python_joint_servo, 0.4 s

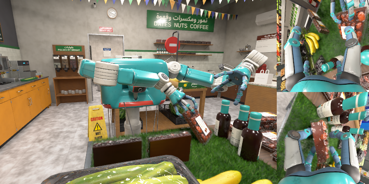R joints 94 5 -83 100 40 -63 140, 359 215 127, 47 57 -67, 88 -32 35, 65, tips 0 -43 123, 31 0 122, 0 35 123, -34 0 124. L joints 37 65 -5 97 -63 86 -155, 458 306 252, 15 -80 -58, -96 1 -27, 126, tips 0 73 123, 73 0 123, 0 -73 123, -73 0 123. Torso joints 508. Camera 920 -199 369, -94 25 -22, 25 97 0
right.servo_j([1.642, 0.093, -1.441, 1.750, 0.700, -1.100, 2.448])
right.gripper.move(0.065)
right.move_thumb(0.000, -0.043, 0.123)
right.move_index(0.031, 0.000, 0.122)
right.move_middle(0.000, 0.035, 0.123)
right.move_ring(-0.034, 0.000, 0.124)
left.servo_j([0.648, 1.132, -0.090, 1.694, -1.104, 1.503, -2.699])
left.gripper.move(0.126)
left.move_thumb(0.000, 0.073, 0.123)
left.move_index(0.073, 0.000, 0.123)
left.move_middle(0.000, -0.073, 0.123)
left.move_ring(-0.073, 0.000, 0.123)
torso.move(0.508)

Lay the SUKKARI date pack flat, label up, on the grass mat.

right.servo_j([1.644, 0.093, -1.440, 1.750, 0.702, -1.102, 2.447])
right.gripper.move(0.075)
right.move_thumb(0.000, -0.041, 0.123)
right.move_index(0.045, 0.000, 0.124)
right.move_middle(0.000, 0.049, 0.124)
right.move_ring(-0.025, 0.000, 0.121)
